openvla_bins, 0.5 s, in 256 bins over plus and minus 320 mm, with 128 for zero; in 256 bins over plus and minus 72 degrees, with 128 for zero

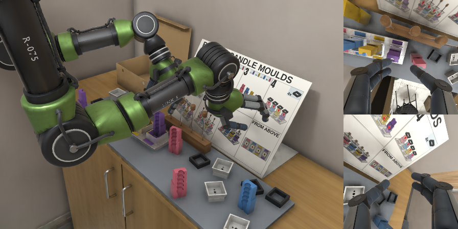R 213 15 897, 73 40 55, 68 -50 -53, 46, tips 0 -32 146, 12 31 147, -12 31 147. L -26 -25 1019, -3 84 54, 79 36 -50, 39, tips 0 29 145, 12 -27 147, -12 -27 147. Base. Camera 678, 3 -84 -54

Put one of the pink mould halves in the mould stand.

128 128 128 128 128 128 93 128 128 128 128 128 128 128 128 128 138 139 122 128 124 125 79 128 128 128 128 128 128 128 128 128 128 128 128
